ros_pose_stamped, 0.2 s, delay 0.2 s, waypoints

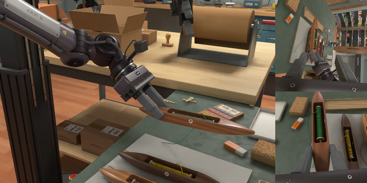R 485 -183 923, 76 -6 -64, -6 -100 2, 34. L 484 77 1095, 38 -83 -42, -3 -46 89, 56. Camera 669 -804 1245, -34 86 -39, 93 37 1
right_pose: {position: {x: 0.4845, y: -0.1830, z: 0.9231}, orientation: {x: 0.906, y: -0.024, z: 0.423, w: 0.022}}
right_gripper: {position: 0.0339}
left_pose: {position: {x: 0.4841, y: 0.0766, z: 1.0949}, orientation: {x: 0.837, y: 0.090, z: 0.172, w: 0.512}}
left_gripper: {position: 0.0557}

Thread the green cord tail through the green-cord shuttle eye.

right_pose: {position: {x: 0.4998, y: -0.1649, z: 0.9995}, orientation: {x: 0.894, y: 0.117, z: 0.432, w: -0.005}}
right_gripper: {position: 0.0241}
left_pose: {position: {x: 0.4677, y: 0.0682, z: 1.0813}, orientation: {x: 0.808, y: 0.204, z: 0.089, w: 0.545}}
left_gripper: {position: 0.0505}
